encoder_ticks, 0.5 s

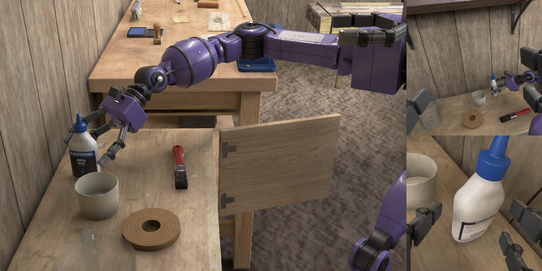R joints 34 93 -4 75 -69 24 -23, 742 -601 864, 86 5 -51, 7 -100 1, 96. L joints 108 54 -22 128 59 -61 -134, 557 -104 1238, 54 -84 -7, -83 -55 10, 128. Torso joints 261. Camera 1225 249 1423, -63 -61 -48, -70 72 0
2435,3107,2003,2902,1261,2326,1791,96,3279,2662,1802,3501,2724,1352,525,128,261

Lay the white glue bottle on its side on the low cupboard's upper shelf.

2628,3191,1773,3005,799,2421,2466,96,3280,2662,1801,3501,2724,1352,525,128,261
